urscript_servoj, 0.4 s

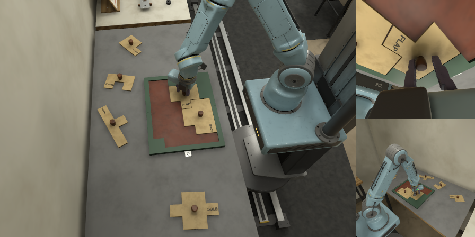R joints 26 32 23 129 -37 28 -39, 445 -53 31, 0 0 -100, 80 -60 0, 32. Torso joints 519. Base. Camera 561 608 921, -6 -52 -85, -99 12 0
servoj([0.4571, 0.5572, 0.3980, 2.2509, -0.6476, 0.4818, -0.6779])
rq_move(143)
set_torso([0.519])
set_base([0.000, 0.000, 0.0000])

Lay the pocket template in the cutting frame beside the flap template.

servoj([0.4629, 0.5437, 0.4063, 2.2569, -0.6426, 0.4896, -0.6841])
rq_move(136)
